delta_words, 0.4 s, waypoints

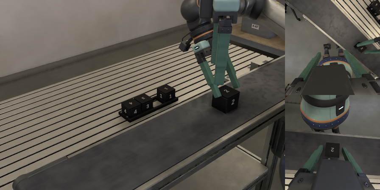R 213 416 739, 37 80 -47, -79 0 -61, 66. L 137 264 552, 0 100 0, 12 0 99, 80. Camera 638, -1 50 86, 100 2 0

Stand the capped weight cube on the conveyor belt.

R left 2 up 28 away 4 cw 1 open 14 L right 0
